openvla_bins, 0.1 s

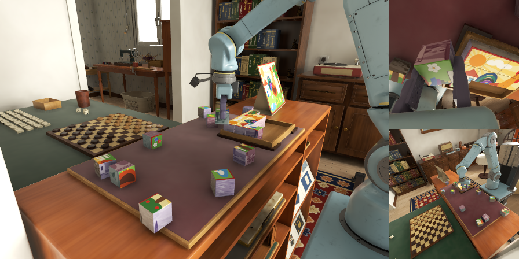R 86 -58 749, -1 94 34, 8 -33 94, 39. Base. Camera 309, 0 -94 -34

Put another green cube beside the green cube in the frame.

135 126 127 130 94 116 102 128 128 128
